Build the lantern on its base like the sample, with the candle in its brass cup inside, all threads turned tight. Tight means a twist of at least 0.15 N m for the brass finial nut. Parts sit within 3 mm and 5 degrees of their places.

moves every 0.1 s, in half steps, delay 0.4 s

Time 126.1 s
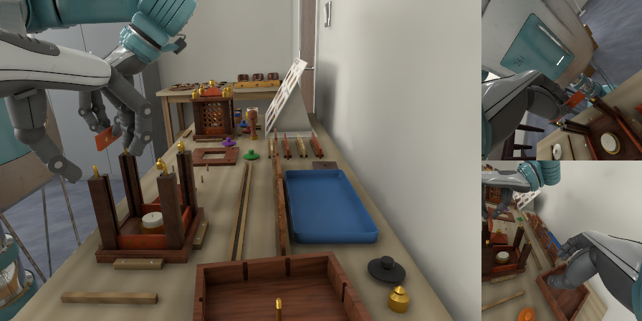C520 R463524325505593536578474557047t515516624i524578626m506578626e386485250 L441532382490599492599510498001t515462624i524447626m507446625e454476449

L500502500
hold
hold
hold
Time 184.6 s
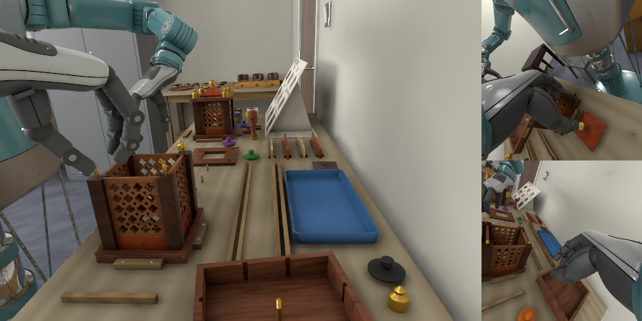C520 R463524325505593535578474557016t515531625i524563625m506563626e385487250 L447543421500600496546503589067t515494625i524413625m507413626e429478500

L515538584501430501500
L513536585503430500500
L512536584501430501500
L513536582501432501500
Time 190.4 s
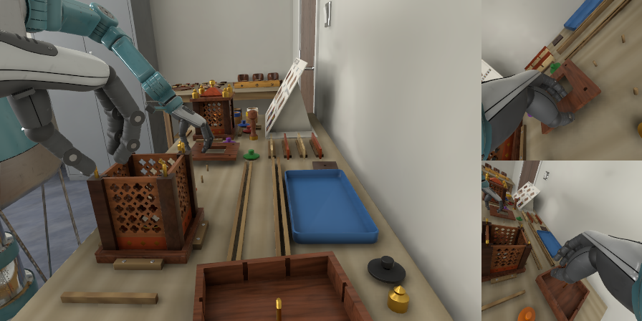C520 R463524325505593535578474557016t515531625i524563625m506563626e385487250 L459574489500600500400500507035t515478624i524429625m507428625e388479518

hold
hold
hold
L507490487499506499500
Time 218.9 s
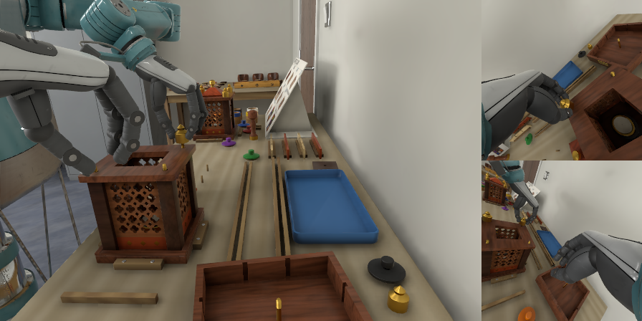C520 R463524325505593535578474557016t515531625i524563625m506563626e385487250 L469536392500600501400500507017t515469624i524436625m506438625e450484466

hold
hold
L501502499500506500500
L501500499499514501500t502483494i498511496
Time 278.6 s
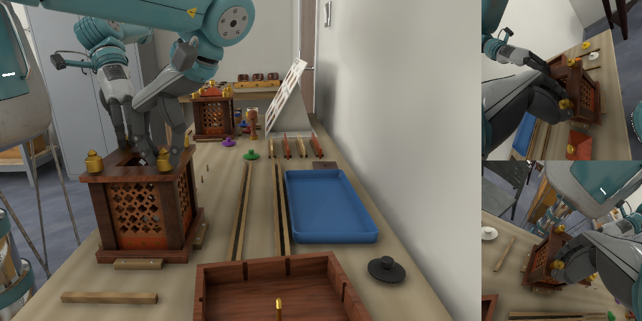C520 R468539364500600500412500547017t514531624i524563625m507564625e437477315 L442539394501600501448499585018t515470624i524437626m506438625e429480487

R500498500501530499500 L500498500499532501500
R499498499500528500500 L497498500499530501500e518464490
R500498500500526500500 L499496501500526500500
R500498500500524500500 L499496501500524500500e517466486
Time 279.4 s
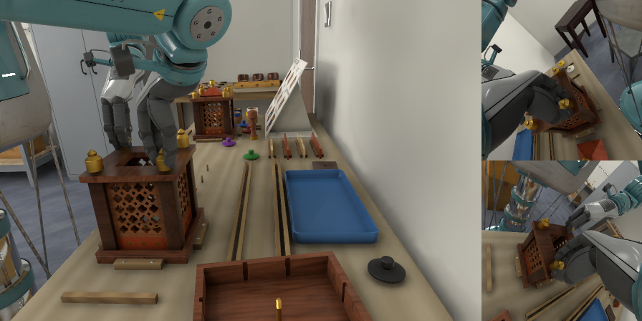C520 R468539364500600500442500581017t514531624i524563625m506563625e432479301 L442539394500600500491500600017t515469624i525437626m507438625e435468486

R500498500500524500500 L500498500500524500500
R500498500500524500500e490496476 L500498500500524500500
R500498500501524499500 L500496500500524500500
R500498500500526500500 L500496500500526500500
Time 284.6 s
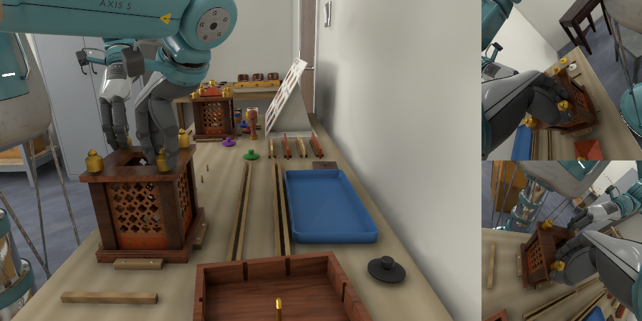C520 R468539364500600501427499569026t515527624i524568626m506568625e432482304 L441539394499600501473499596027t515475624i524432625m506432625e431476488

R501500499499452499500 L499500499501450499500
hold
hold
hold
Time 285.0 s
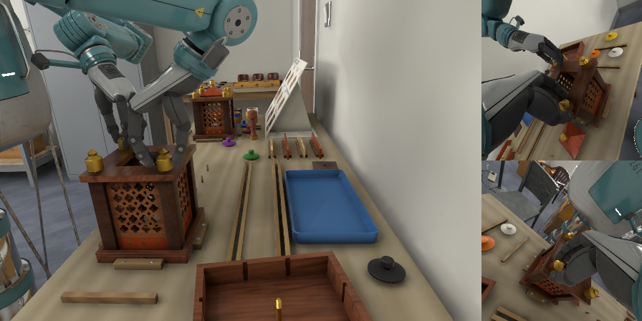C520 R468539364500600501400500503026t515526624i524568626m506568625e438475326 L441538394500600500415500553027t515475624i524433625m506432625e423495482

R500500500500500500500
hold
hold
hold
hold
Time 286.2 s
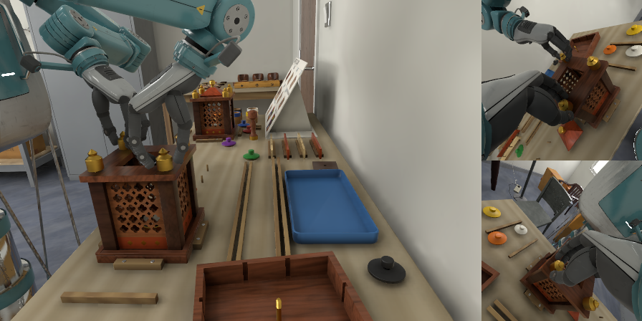C520 R468539364500600500401500489026t515526624i524568626m506568625e438474331 L441539394500600500409500540027t515475624i524433625m506432625e422500477

R500502500500536500500t500502500i500496500m500496500e502500470 L501500501500536500500t500496500i500504500m500505500
R500502500500568500500i500501500m501500500 L499502501499570501500t500499500m500501500
R500502497500598500500t501508498i499497499m500498499 L500504500500598503500t500493498i499502499m500504498e519422554
R500502497500610500500t502516496i499494498m500494498 L500502500500610503500t501486495i498505498m500507496
R500500497501610501500t502519494i498490497m499491497 L500498500499608501500t501481493i498508497m500510495e542412517
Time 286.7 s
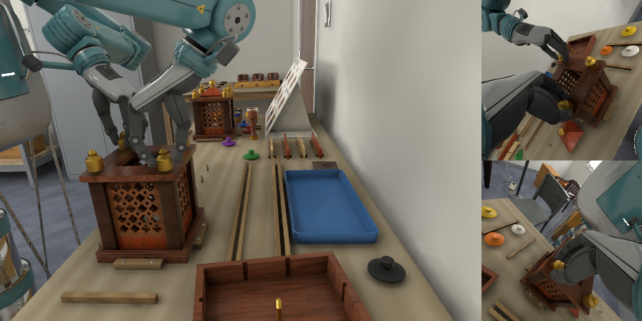C520 R468538364500600500400500496020t515529624i524564625m506565625e438474330 L442539394500600500412500547021t515472625i524436625m506436626e422498478

R500500500501602501500t503518494e464518392 L501496501497602500500t500482494m500509496
R500500500501596501500t503518494i498489497m499490496 L503496500499594501500
R500500500501592499500 L504496499499592501500
R500500500500594500500t502512497i499492498m500493498 L504496499499594501500
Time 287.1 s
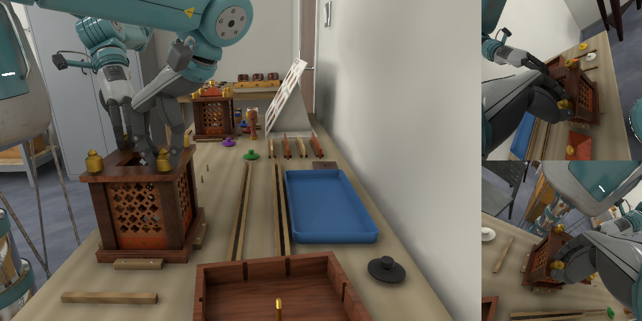C520 R468539364500600499416500554018t514531624i524564625m507565625e436477312 L441540394500600502455498589018t516470624i524437625m506437625e426485487

R501500499500596500500t502515495i499491497m500493497e465492433 L503494497499598501500
R499502499501596501500t502517495i499490497m500492497e465500447 L501494496499598501500
R497502500501594501500t503519494m500491497e458532466 L501496496499596501500
R496500501501598501500i498490497e448574492 L500496497500598500500
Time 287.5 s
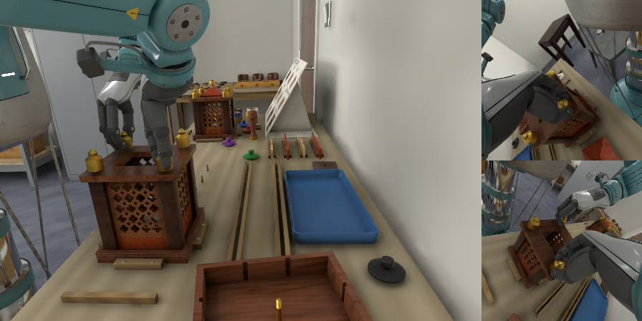C520 R468539364500600500471500596017t515531624i524563625m506564625e429480292 L441540394500600501523499597017t516469624i523438625m506437625e435473484

R499502501500606500500e446598519 L500494497500608500500
R503500500500602500500m499490496 L500494497500602500500
R501498499501574499500 L499494496500572500500
R501500499500544500500 L500494497501542499500
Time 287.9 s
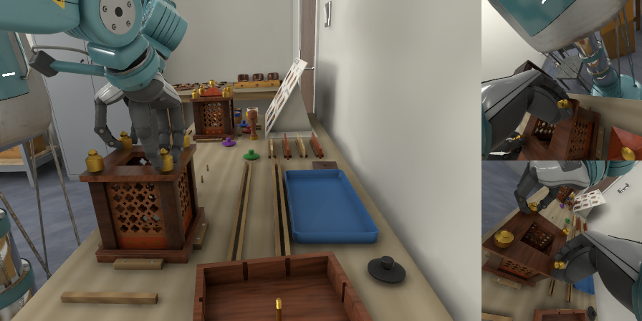C520 R467539364500600500537501593017t514531624i524562625m506564625e421482282 L442540394500600500579500561017t517469624i523438625m506437625e441473471

R501500501500528500500 L500496500501528499500t498483495
R500500500500526500500 L500496500503526500500
R500500500499526499500 L499496499501526501500
R500500500499522501500 L499496499500522500500
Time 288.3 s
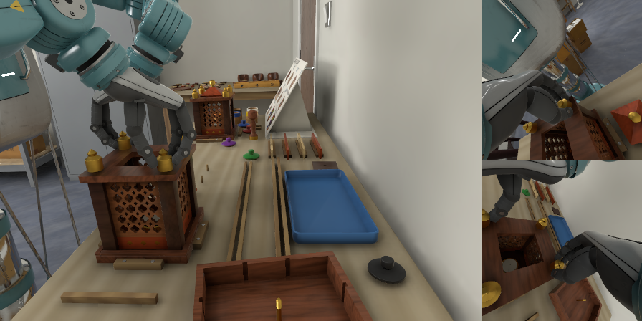C520 R467539364500600501586500551017t515531624i524562625m506563625e413497286 L442539394500600499600500501016t517469624i523438625m506437625e446473454

L500496500500512500500
Rt503518494m500492497
L499496499
hold
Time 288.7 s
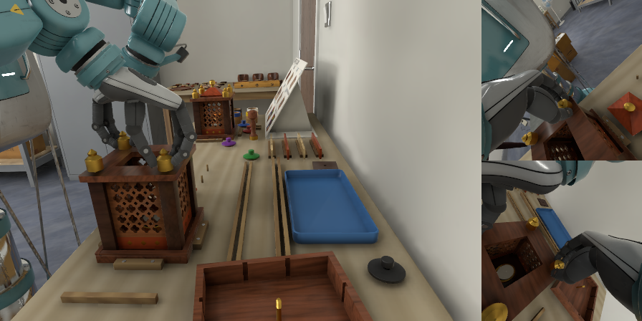C520 R467539364500600501594500533017t515531624i524562625m506563625e413500289 L442539394500600500598500481017t516469624i523438625m506437625e447473449

Rt503516495i499492497m500493497 Lt499486495i499506498m500509496
R500498500499498499500t501507498i499497499m500497499 L499496499500498500500t500494498i500503499m500504498
R500498500499492499500t500499500i500501500m500501500 L499494499500492500500t500501500i500499500m500499500
R500498500500482500500t500499500i500501500 L500496500500482500500t500501500e501494516
R499500499500468500500t500499500i500502500m500502500 L500498500500468500500t500501500i500498500m500498500
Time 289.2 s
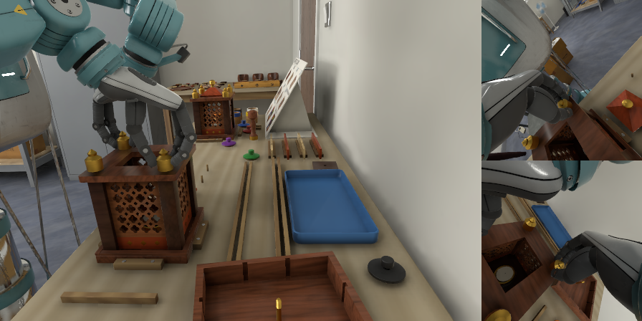C520 R467539364499600501596500528017t515531624i524562625m506563625e413501291 L442539394500600500597500476017t515469624i523438625m506437625e447473448

R500502497500438500500t500499500i500502500m500503500 L501500501500438500500t500502500i500498500m500498500
R499504499501406501500t500497500i500503500m500504500 L501502501500406500500t500502500m500498500e482506582
R500502500501394501500i500503500e534422464 L500502503500396500500t500502500i499498500
R501498501503398500500m500501500e551408481 L499502501500400500500
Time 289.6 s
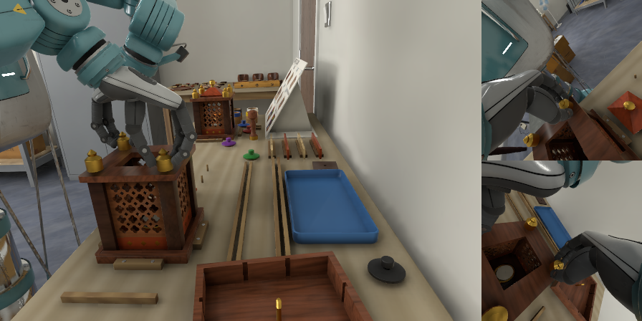C520 R467539364500600500594500534020t515529625i524564625m506564625e413500290 L442539394500600500598500482020t515471624i524436625m507435626e447472450

R503498497500406500500i500501500e552420502 L499502501500404500500
R504498496500408500500 L500500500500406500500t500501500i500501500
R503500500501406501500 L499500501500406500500i501500500
R500498503503406500500 L499500501500408500500t500501500
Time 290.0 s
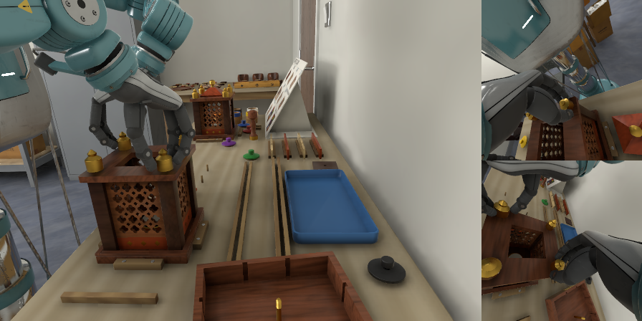C520 R467539364499600499560501580026t515527625i524567625m506568625e416490282 L442539394500600501592499539024t515472624i524433625m507433626e444473464

R500498503503408500500 L499500501499410499500e465508551
R500500500500408500500 L496500499499410501500e451548542
R501500501499402499500 L496502499499404501500e433592529
R500500503499394499500 L500502500500394500500e428608509
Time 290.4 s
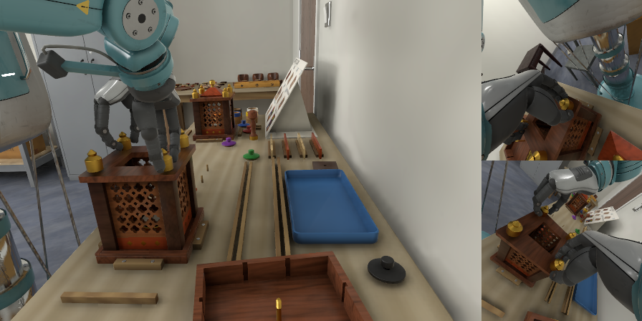C520 R468539363500600499497501600027t515526625i524568625m506568625e425480287 L442539394501600501547499588026t515473624i523433625m507432626e438472479

R500500503499388499500 L504500501500386497500
R500500500499388499500 L504498499500386497500
R501500499499400499500 L504498499500398497500
R501500499499418499500 L501500499501416499500
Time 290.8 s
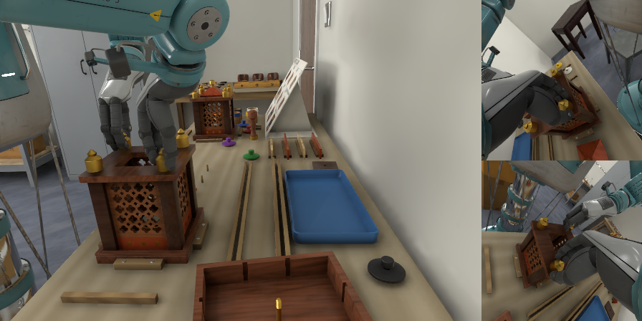C520 R468539364500600501436499576027t515526625i524568625m506568625e433479303 L441539393499600501484499599026t515474624i524433625m507432626e428481488

R501500499499452499500 L500500500501450499500
R501502499499482499500
hold
hold
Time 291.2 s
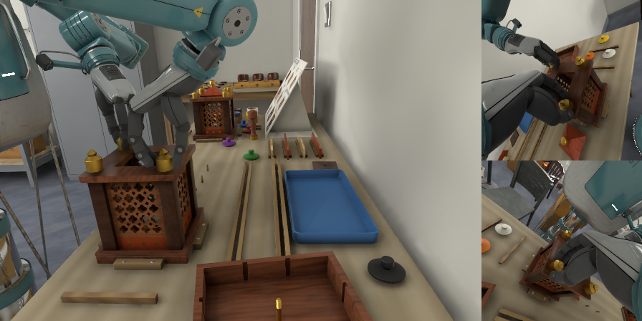C520 R468539364500600501401499510027t515526625i524568625m506568625e438475326 L441539394500600499420500560026t515474624i524433625m507432626e419500482

hold
R499498501500504500500t500506500i500495500m500495500 L500500500501504501500t500496500i500504500m500506499
R500498500500510500500 L500500500500510500500
R500500500500520500500i500494500m500495500 L500500500500520500500t500496500i500504500
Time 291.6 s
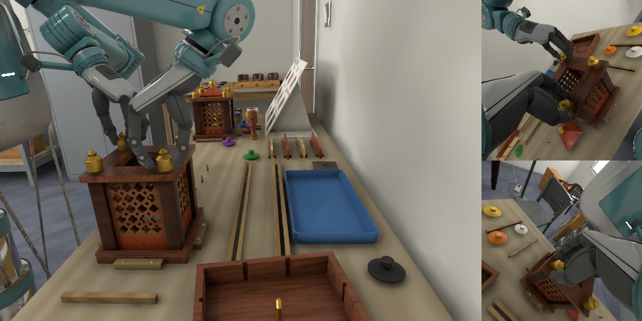C520 R468539364500600501401500489027t515526625i524568625m506568625e438474331 L442539394500600499409500541026t515474624i524433625m507432626e417504477

R500502500500536500500t500501500i500499500m500499500e503500472 L500502500500536500500t500501500i500504500m500499500
R499502499500570500500t501508498i499496499m500496499 L500502500501570501500t500498500i499501500m500501500
R500502497500598500500t502516495i498494498m500493497 L500502500501598501500t501490497i499504499m500505498
R500500497501610501500t503521493i498491497m500491496 L500500500499610501500t501483495i498507498m499509497
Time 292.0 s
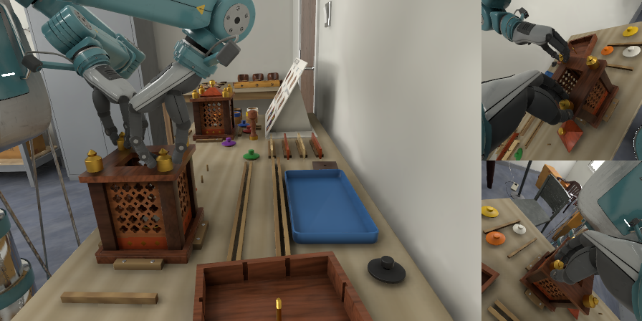C520 R468539364500600500400500494020t515529625i524564626m506564626e438474330 L441539394500600500411500545021t515472624i524436625m507437625e417504477

R500500497501610501500t503519493e472520385 L500498500499610501500t501482494i499509497m499509496e548414523
R499500499501606501500t503520494i498489497m500490496 L501496501499604501500t500482494i499509497m499510496
R499500499500602500500t503519494 L503496500499598501500i499509497
R499500499500598500500 L503496500499596501500t500483495
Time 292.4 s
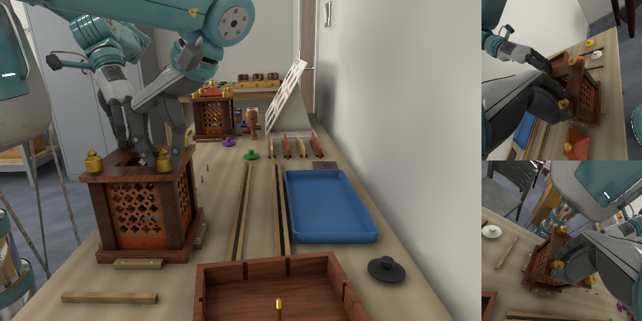C520 R468539364500600500411500545017t514531624i524563626m506563625e437476318 L441540394500600502447499585018t516470624i524437625m507437625e420495485

R500500500500598500500e460498422 L503496500499598501500
R500500497500598500500 L501496499499600501500
R499500499501596499500t503518494i499490497m500491496e464506449 L500494497499598501500
R497500500503594500500t503517495e455542471 L500494497499596501500
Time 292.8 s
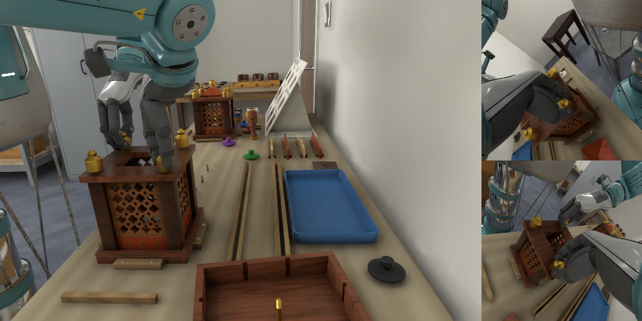C520 R468539364500600499465501594017t514532624i524563626m506563625e430480296 L441540394500600501517499599016t516469624i524437625m506437625e430481486

R497500503501598499500i498491497e445584498 L500494497500600500500
R499500501500608500500t504516495m499491497e447598523 L499494499500610500500
R500500500500608500500m499492497 L499494499500608500500e532478404
R501500499500596500500 L499494499503594500500
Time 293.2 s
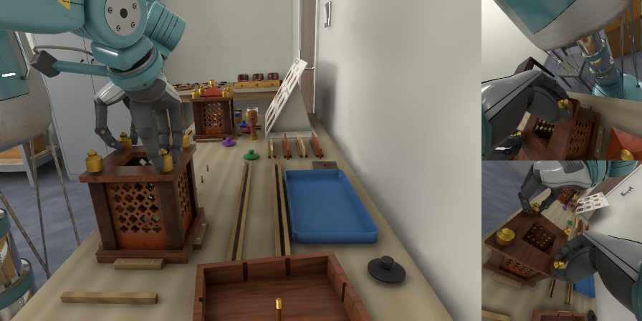C520 R467539364500600499533501594017t514531624i524563626m507563625e423480283 L442540394500600500576500565016t516469624i524437625m506437625e438479474

R500498500500568497500 L499494499503566500500
R500498500499534499500 L499494499500532500500t499483494
Rt503514496i499493498m500494498 Lt498486496i499508498m500508497
Rt502512497i499494498m500495498 Lt498489496i499506498m501507497
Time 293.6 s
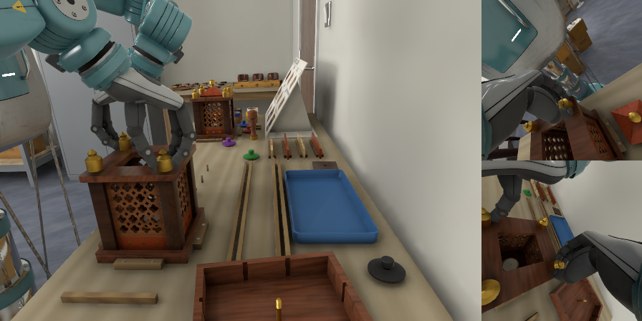C520 R467539364499600501587501549017t515531624i524563626m506563625e414496285 L442540394500600499600500497016t516469624i524437625m506437625e444477456

Lt498487496i499507498m501508497
Lt498489496i499506498m500507497
hold
Lt499489497
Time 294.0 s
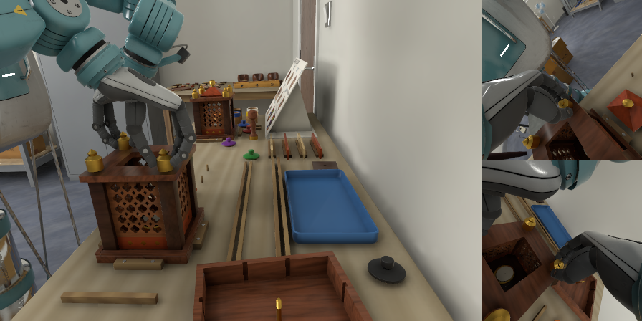C520 R467539364499600501596500528017t515531625i524563626m506563625e413501291 L442540394500600499597500476017t516469624i524437625m506437625e446476449

L497492500
hold
Lt500487496
L500494500
hold
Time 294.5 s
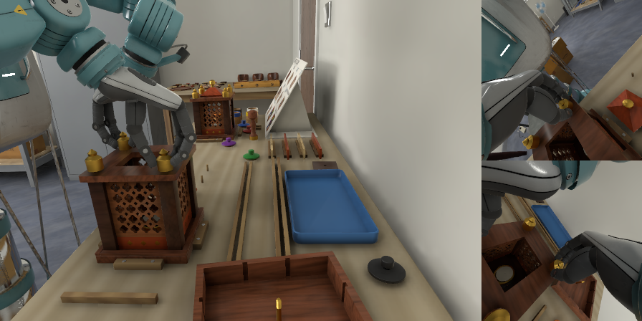C520 R467539364499600500596500528017t515531625i524563625m506563625e413501291 L442540394500600500597500476017t514469624i524438625m506437625e446476449

Rt502511497i499495499m500495498 Lt501489497i499504498m500506497
R500498500500496500500t501504499i500498499m500498499 L500496500501498499500t500496499i499502499m500503499
R500498500500492500500t500499500i500501500m500501500 L500494500501494499500t500501500i500499500m500499500
R500498500500482500500t500499500i500501500 L500496500500482500500m500499500
R500500500500468500500t500499500i500502500m500502500 L500500500500466500500t500502500i500498500m500498500e497498525
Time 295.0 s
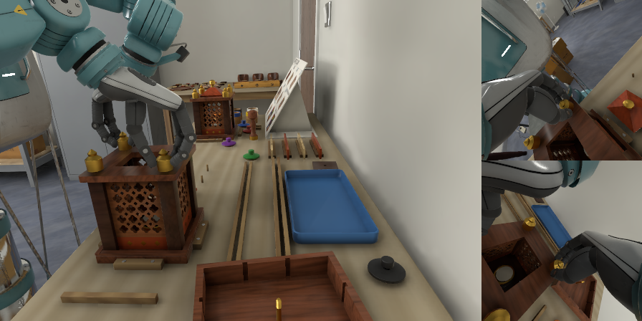C520 R467539364499600500596500528017t515531625i524563625m506563625e413501291 L442539394500600500597500476017t514470624i524438625m506437625e446475449

R500504500500438500500t500498500i500502500m500503500 L500504500500438500500t500503500i500498500m500498500
R499504499500406500500t500496500i500504500m500504500 L501502501500408500500t500503500i500497500m500497500
R500502500500394500500i500502500e534428464 L500502503500396500500e473510593
R501498501503400500500e550410479 L500500503500400500500
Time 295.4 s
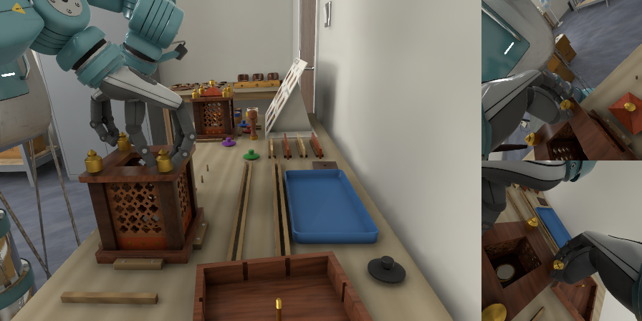C520 R467539364500600500593500537021t515529625i524565625m506564626e413500289 L442538394500600500599500485020t514471624i525436625m506435626e446475450

R503498497501406501500e552420502 L499500501500404500500t501500500
R504498496500408500500t500501500 L500500500500406500500i499499500
R501498499501406499500 L499500501500406500500
R500498503503402500500 L499502501499404499500
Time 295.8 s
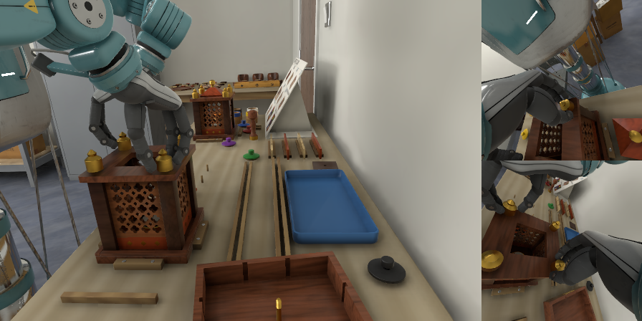C520 R467539364500600499552501585028t515525625i524568625m506568626e416490283 L442539394501600501589499546026t514474624i525433625m506433626e443477464

R500498503501400501500 L497502500499402499500e450530555
R500500503500396500500 L496500499499398501500e432572539
R501500501499392499500 L499500499499392501500e422600517
R500500500499388499500 L500500500500388500500
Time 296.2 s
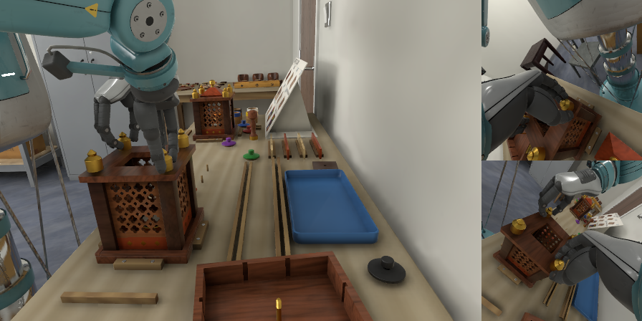C520 R468539363500600500489500599028t515525625i524568625m506568626e425480287 L442539394501600501540498592027t515474624i524432625m506432626e436476480

R500500500499384499500 L503500500501384499500
R500500500499390499500 L504498499500388497500
R500500500499404499500 L501500499500402497500
R501500499499430499500 L500500500501430499500
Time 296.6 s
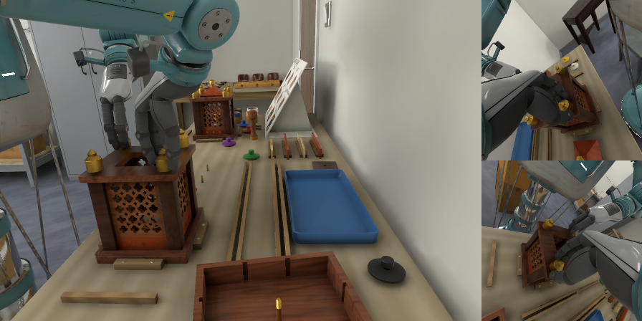C520 R468539364500600501424499565027t515526625i524568625m506568626e434479305 L441539394499600500468499595027t515474624i524432625m506432626e423488488

R501500499497464500500 L500502500503464500500
hold
L500502500
hold
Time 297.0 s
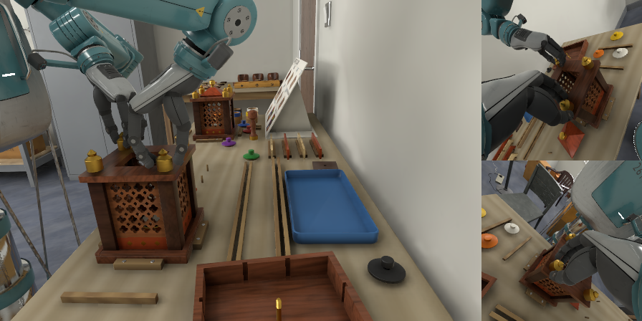C520 R468539364500600501400500498027t515526625i524568625m506568626e438475327 L441538394500600499413500549027t515474624i524432625m506432626e415504480

hold
hold
L500502500
L501504499
hold
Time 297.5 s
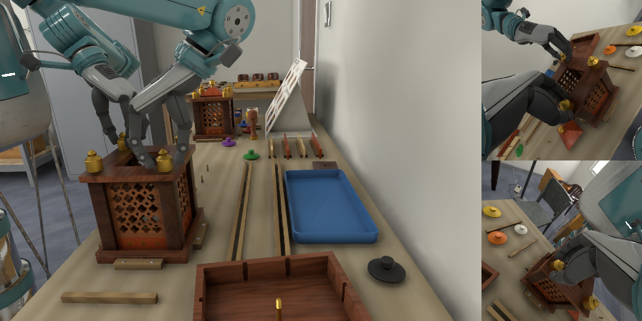C520 R468539364499600500401499489027t515526625i524568625m506568626e438474332 L441539394500600500409500540027t515474624i524432625m506432626e414507475

L500502500
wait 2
Rt500503500i500499500m500499500 Lm500501499
R500500500500504500500t500507500i500495500m500494500 L500500500500504500500t500496500i500504500m500506499
R500498500500510500500e502492490 L500498500500510500500m500505500
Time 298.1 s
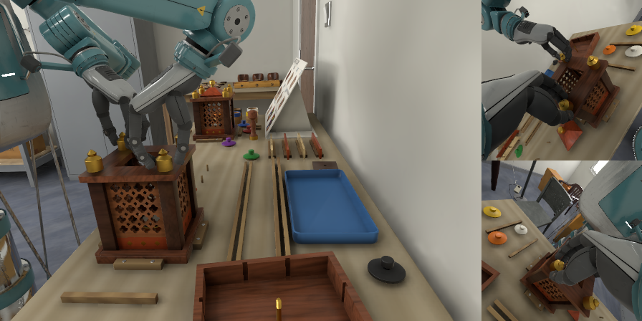C520 R468539364499600500401499489027t515526625i524568625m506568626e438474332 L441539394500600500409500541027t515474624i524432625m506432626e414508475

R500500500500522500500t500506500i500495500m500494500 L501498501500520500500t500496500i500504500m500504500
R500500500500536500500t500505498i499498499m500498499 L500500500500536500500t500501500i500504500m500499500
R500502500501568499500t501512496i499495498m500495497 L500502500500568500500t501500500i501500500m500501500
R500502500500598500500t502518494i498493498m500492496 L500502500499600501500t501493498i500503499m500504498
R499500499500612500500t502518494i499492498e482522381 L501502501499612501500t501485496i499506498m500508497
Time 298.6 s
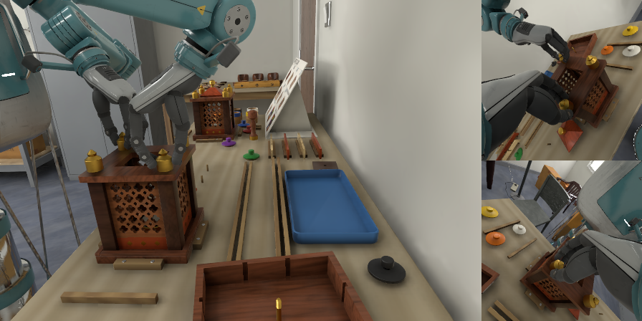C520 R468539364500600500400500494020t515530625i524564626m506565626e438474331 L441539394500600500411500545021t515472624i524435625m506436625e414507476

R499500499501612501500t503520493i498491497m500491496 L500498500499612501500t501480494i498509497m500510496e552416525
R499500499501608501500 L500498500499608501500e569406499
R500500500501606501500 L503496500499604501500
R500500500500602500500 L504496501499600501500
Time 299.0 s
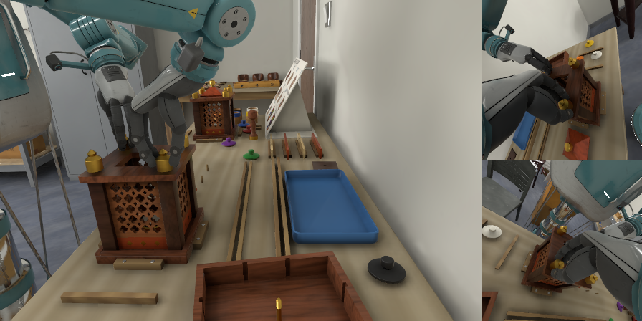C520 R468539364500600500411500546017t515532624i524564625m506564625e437476318 L441540394500600501447499585019t516471624i524437625m506437625e418498485

R500500500500600500500 L501496499499600501500t500483494
R500500500500598500500 L501496499499600501500e545492434
R499500501501596501500e464512454 L500494497500598503500
R497500503503594500500e455548477 L500494497501596501500
